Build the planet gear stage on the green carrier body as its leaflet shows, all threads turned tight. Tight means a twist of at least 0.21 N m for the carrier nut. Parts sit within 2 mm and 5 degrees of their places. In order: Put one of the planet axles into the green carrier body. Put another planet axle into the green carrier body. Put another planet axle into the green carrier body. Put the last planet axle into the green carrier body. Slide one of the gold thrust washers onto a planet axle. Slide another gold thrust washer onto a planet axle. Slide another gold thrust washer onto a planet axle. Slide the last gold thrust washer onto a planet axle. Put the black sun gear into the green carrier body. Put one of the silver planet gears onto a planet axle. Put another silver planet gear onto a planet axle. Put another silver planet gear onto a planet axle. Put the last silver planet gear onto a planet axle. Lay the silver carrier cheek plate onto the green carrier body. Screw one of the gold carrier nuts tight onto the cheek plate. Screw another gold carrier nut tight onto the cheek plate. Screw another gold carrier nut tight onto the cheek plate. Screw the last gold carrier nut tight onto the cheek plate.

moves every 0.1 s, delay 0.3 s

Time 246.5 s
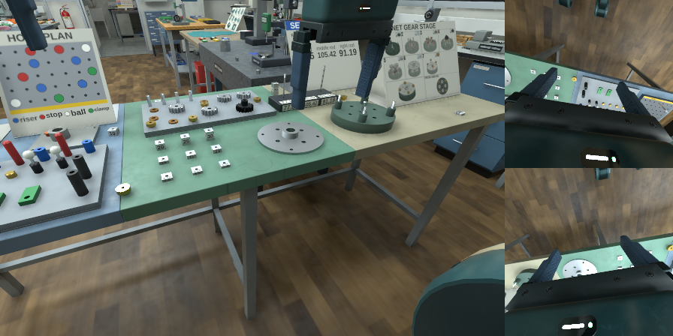C535 R530532338500600500409500458110e592490296 L440510303500600501409501458110e419475233 E476536

hold
R500498500 L500498500
R500492500e500492500 L500492500e500492500
R500484500e500483500 L500484500e500483500
R500477500e500478500 L500477500e500478500
R500473500e499477499 L500473500e501478501
R500474500e499477499 L500474500e501478501
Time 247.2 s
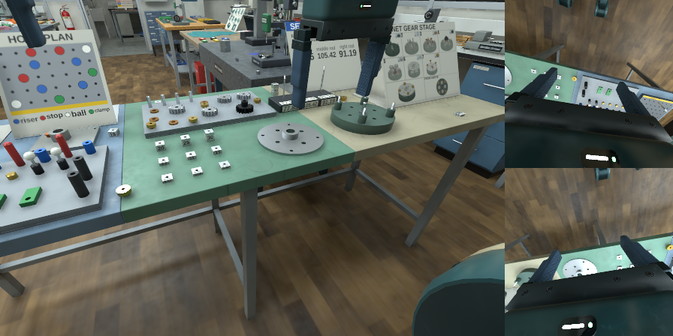C536 R530532338500600500409500458110e591491296 L440510303500600501409501458110e419476233 E476536

R500478500e500478500 L500478500e500478500
R500480500e500479500 L500480500e500478500
R500479500e500479500 L500479500e500479500
R500479500e500479500 L500480500e500479500
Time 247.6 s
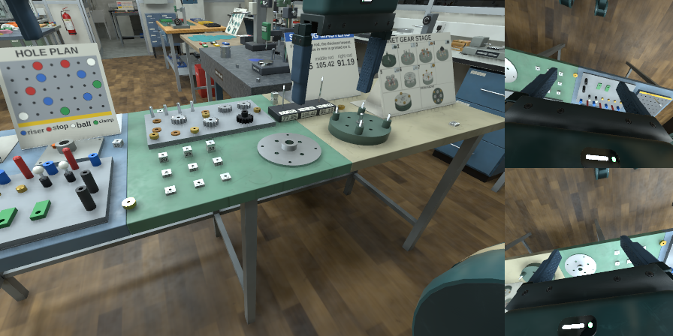C535 R530530338500600500409500458110e591490296 L440508303500600501409501458110e419476233 E476536

R500480500e500479500 L500480500e499479500
R500484500e501480501 L500483500e498479499
R500490500e502486501 L500490500e498484499
R500497500
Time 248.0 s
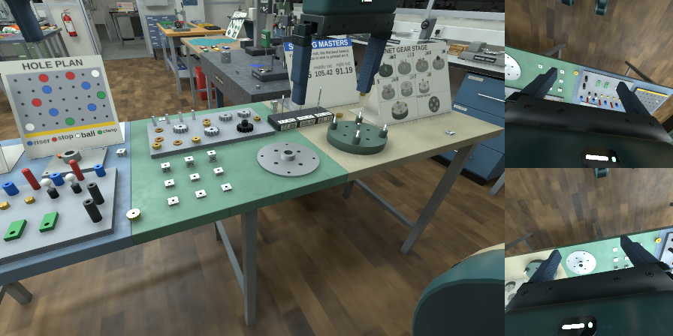C535 R530531338499600500409500458110e591490296 L440509303500600501409501458110e419476233 E476536

hold
hold
hold
hold
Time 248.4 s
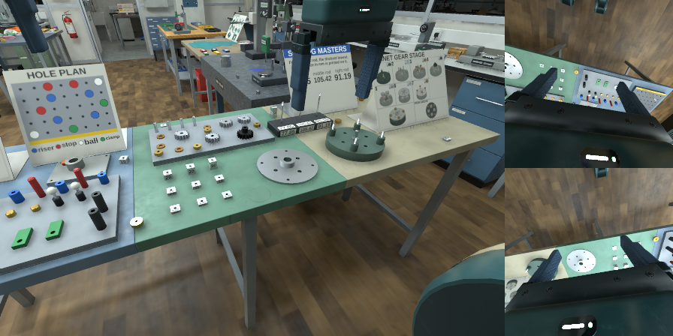C535 R530533338500600500409500458110e592490296 L440511303500600501409501458110e418475233 E476536

B501499499
B505495494
B510488488
B516482481
B521477476
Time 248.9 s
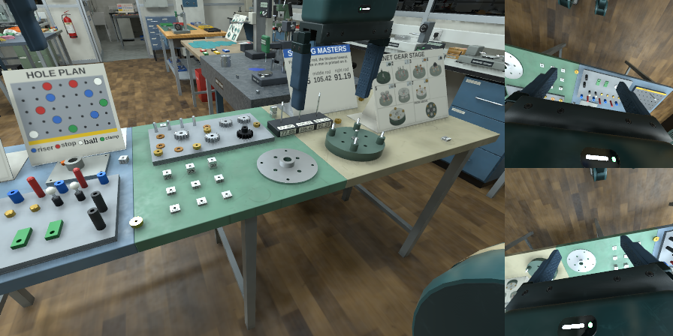C535 R530532338500600500409500458110e591490296 L440510303500600501409501458110e419475233 E476536

B525472471
B528468467
B531465463
B532463461
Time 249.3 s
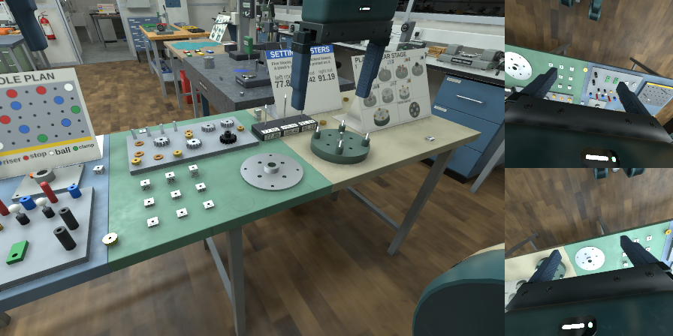C535 R530532338500600500409500458110e590490295 L440510303500600501409501458110e418475230 E476536

B532462461
B532463461
B531465463
B529467466
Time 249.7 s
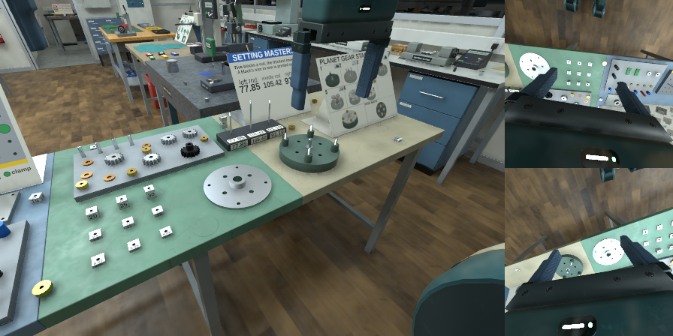C536 R530532338500600500409500458110e590490295 L440510303500600501409501458110e417475229 E476536

B526470469
B522475473
B518480478
B513486485
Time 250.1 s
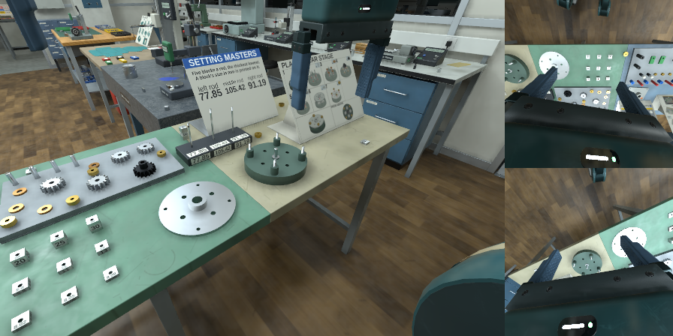C536 R530532338499600500409500458110e590490295 L440510303500600501409501458110e418475230 E476536

B507492491
B504497496
B509496492
B519490483
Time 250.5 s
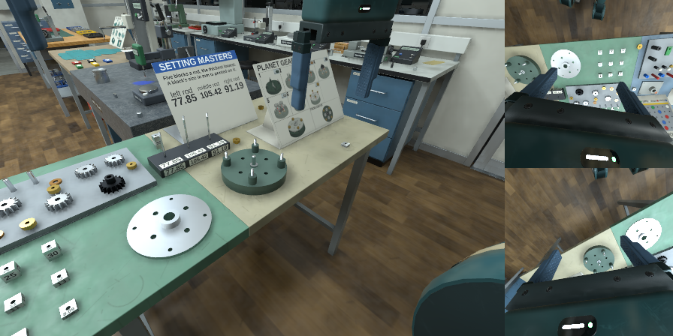C536 R530533338499600500409499458110e591490295 L440510303500600501409500458110e418475232 E476536

B531483472
B542477463
B549472456
B554470452
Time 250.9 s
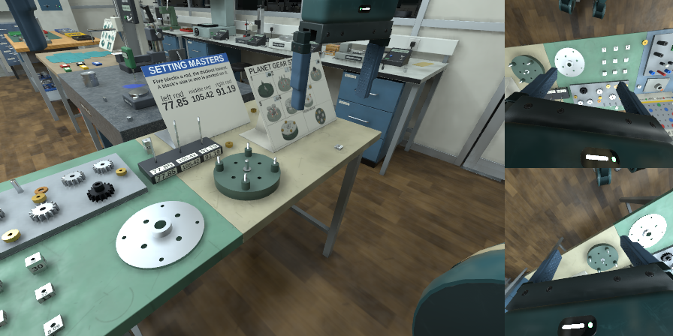C535 R530532339500600501409500458110e591490296 L440510303500600501409501458110e419475231 E476536

B556469450
B555469451
B551471453
B546474458
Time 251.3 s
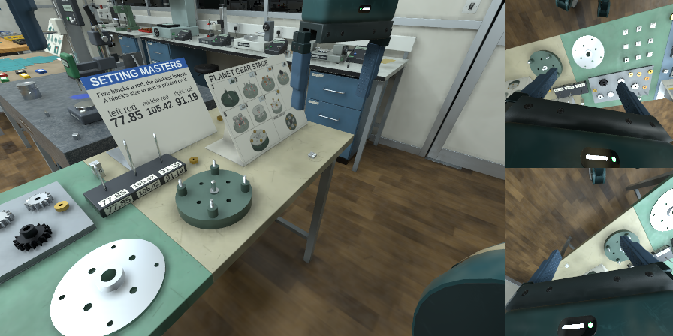C535 R530532338500600500409500458110e590490294 L440510303500600501409501458110e418475228 E476536

B538479465
B528484474
B517491484
hold
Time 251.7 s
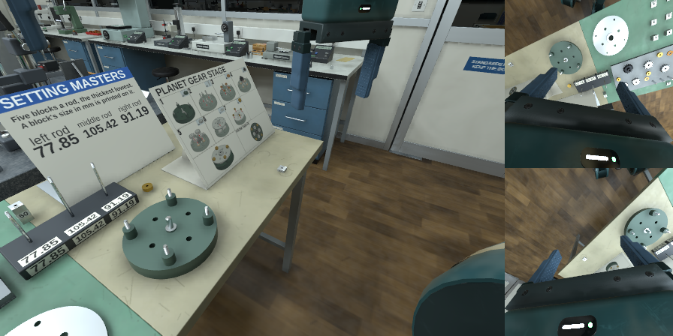C536 R530533338499600500409499458110e590490294 L440510303500600501409501458110e418475229 E476536

hold
hold
hold
hold
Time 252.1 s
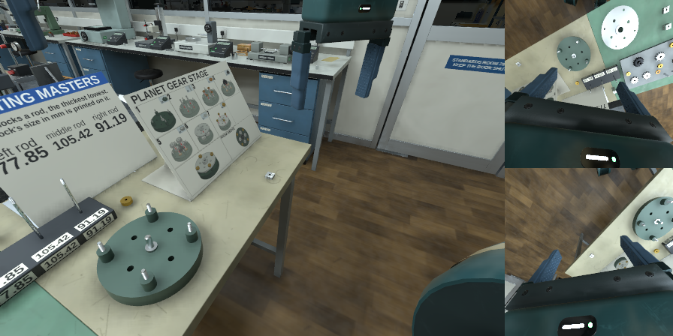C536 R530533338499600500409499458110e592490296 L440510303500600501409500458110e419475233 E476536

hold
hold
E504500
E522503
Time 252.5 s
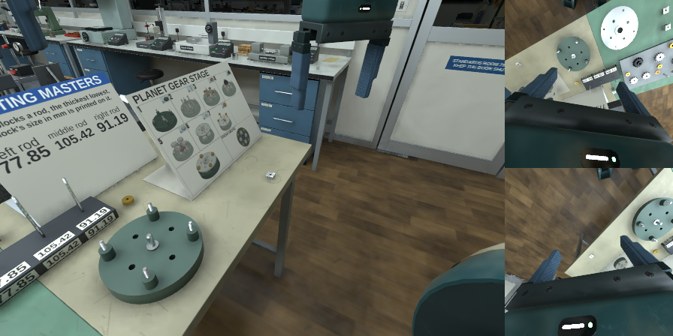C536 R530532338500600500409500458110e592490296 L440510303500600501409501458110e419475233 E476536

E551507
E586512
E615516
E633519
E637519
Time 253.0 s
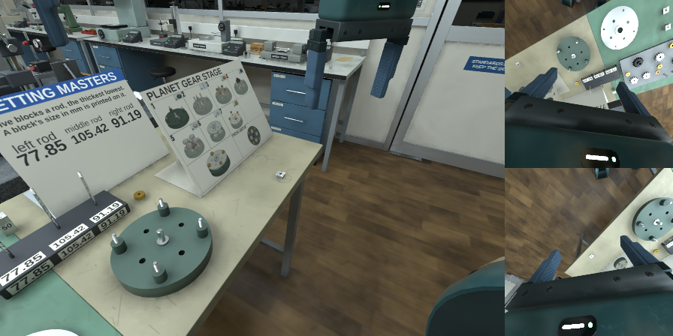C536 R539532336500600500406500465110e597490289 L446510308500600501406501465110e419475239 E480536

E625518
E600514
E564509
hold
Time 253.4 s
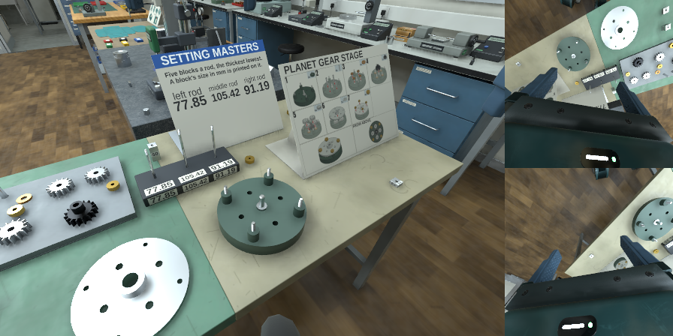C540 R588531304500600500401500517110e614488234 L493508325501600501401501517110e436473279 E510540

hold
hold
hold
hold
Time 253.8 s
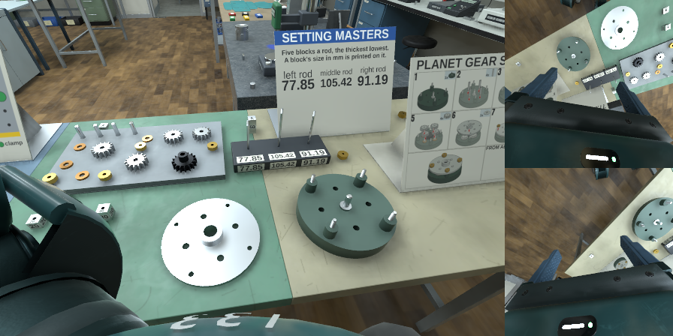C543 R608530270500600500413500549110e609487196 L527507323501600500413501549110e457472299 E530543

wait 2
L499500503
L497500514500498498500
L492500530500494495500
L485503548501491492500
L476507565501488491500e479520529
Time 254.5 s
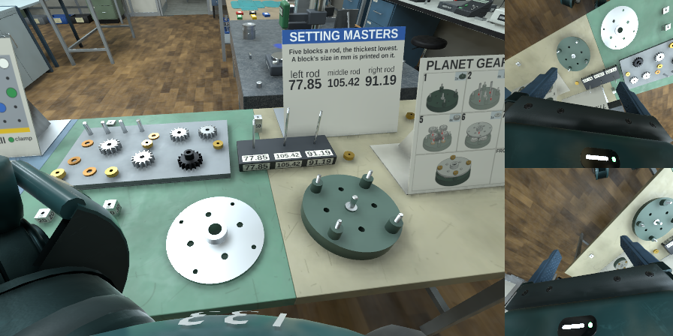C543 R609530269500600500414500550110e609487194 L528507323501600500414501551110e458472300 E530543

L465514579501484491500e475527534
L451523589501480492500e470532534
L435535594501477494500e467536531
L419548592501475496500e463541528
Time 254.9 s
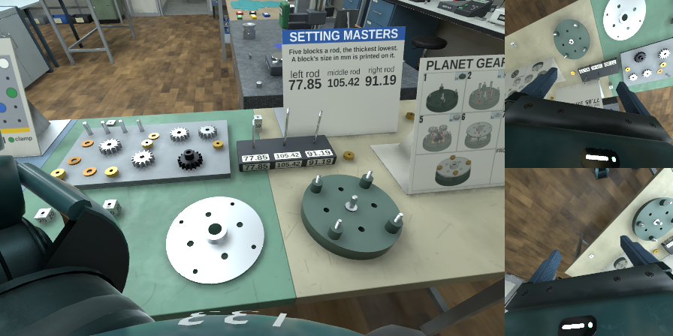C543 R609529269500600501414500550110e609487194 L522508342511599502409509540110e452477308 E530543

L404559584501473499500e460544523
L393566571501473503500e460544517
L388570554500474506500e462543511
L390568535499476508500e465539505
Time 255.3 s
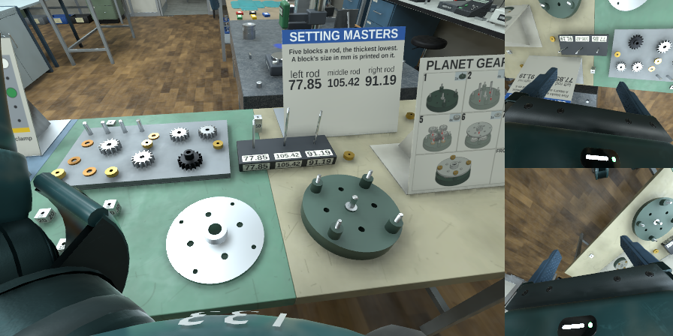C543 R609529269500600501414500550110e609487194 L495522380519598507402518509110e439493322 E530543

L398561519498479509500e469535500
L413550507498483509500
L432538500498487508500
L456524498499492506500
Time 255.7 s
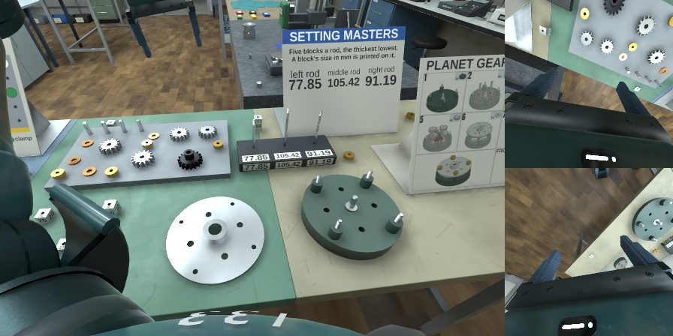C543 R609529269500600500414500550110e609487194 L449551404509599512405512471110e423511327 E530543

L480510499500496503500
L495502499500499501500
L500500500
hold
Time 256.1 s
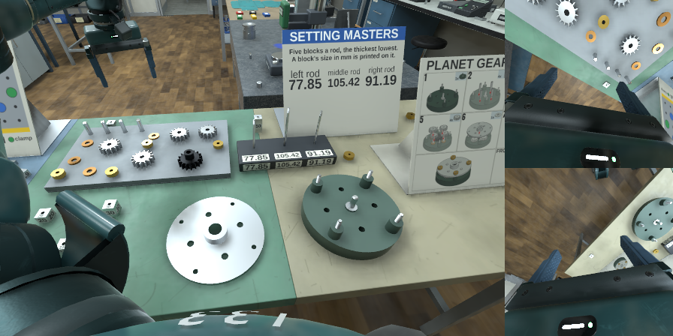C543 R609529269500600500414500550110e609487194 L419568405496600509412501453110e415520326 E530543

hold
L501512500
L501530500500500500460e492518499
L499540499500500500460e490524501
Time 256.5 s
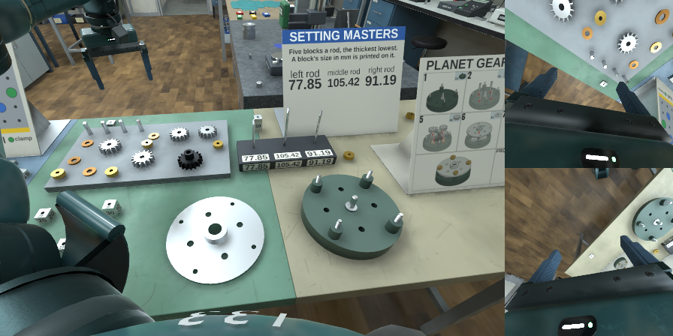C543 R609529269500600500414500550110e609487194 L418569405495599509412500452110e414520326 E530543

L499539500500500500460e493522500
L500527500500500500460e497513500
L501511500500500500460e499506500
L501501500500500499460
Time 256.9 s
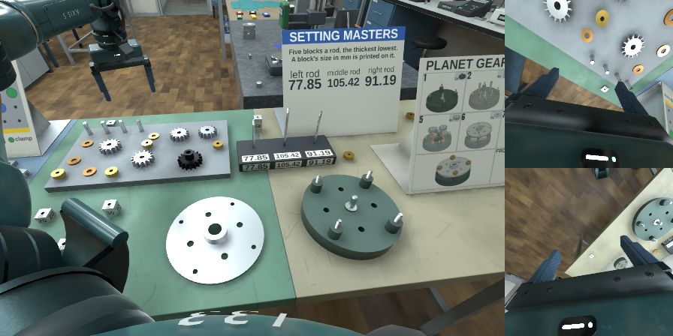C543 R609530269500600500414500550110e609487194 L418580405495599509412500452100e412526326 E530543

L500500499500500500460
L500500500500500500464
hold
hold
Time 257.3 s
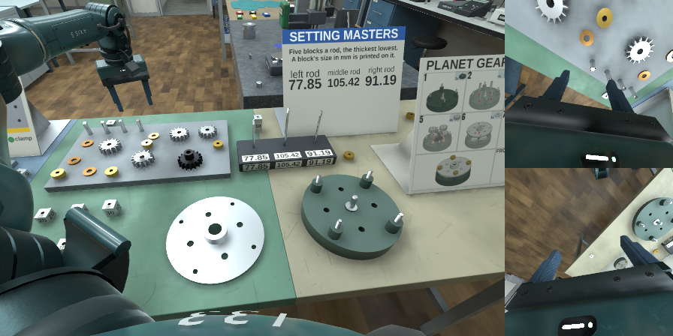C543 R609529269500600500414500550110e609487194 L418586405495600508412500452064e411530326 E530543

hold
hold
L498510498
L496520497
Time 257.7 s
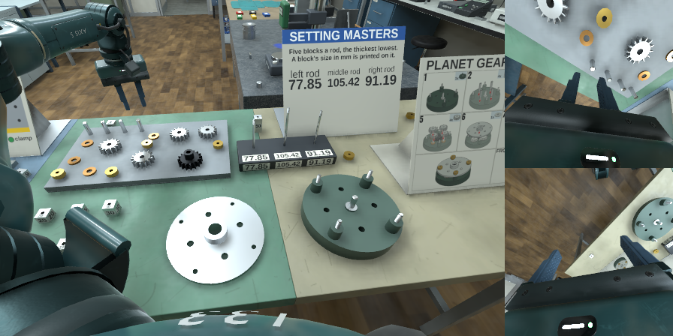C543 R609529269500600500414500550110e609487194 L418586405495600508412500452028e411530326 E530543

L496525497
L498524498
L499521499
L500517500
